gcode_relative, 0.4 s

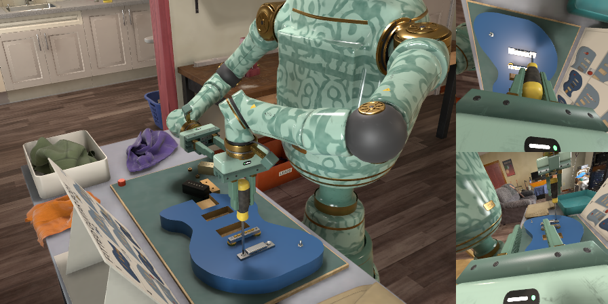R 308 -146 206, -9 99 -7, 100 9 0, 44. L 390 104 208, 0 0 -100, 100 -5 0, 28. Base. Camera 818 800 733, -44 -78 -44, -86 51 -3

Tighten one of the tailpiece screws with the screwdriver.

T2 G91 G1 X0.2 Y0.2 Z6.0 A-0.1 B-0.4 C0.7 S17.9
